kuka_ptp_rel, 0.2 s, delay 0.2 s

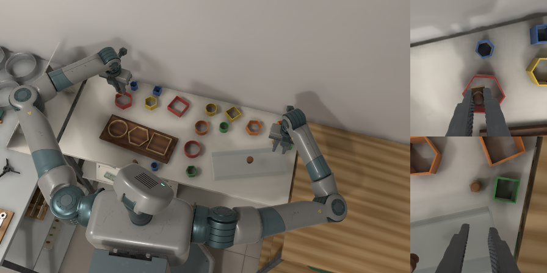R joints 43 65 -32 113 -101 110 -137, 501 -459 81, -1 1 -100, -12 -99 0, 30. L joints 90 41 -92 91 86 -84 40, 682 258 86, 9 -1 -100, -18 -98 -1, 16. Torso joints 643. Base. Camera -227 -184 1633, 43 2 -90, 14 -99 4

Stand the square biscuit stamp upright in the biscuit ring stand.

R: PTP_REL {A1 3.20, A2 -0.08, A3 -4.80, A4 -2.34, A5 0.70, A6 -2.54, A7 -0.43}
L: PTP_REL {A1 0.09, A2 -1.50, A3 -0.10, A4 6.19, A5 -0.55, A6 -0.45, A7 7.69}
L: GRIP(11.8)
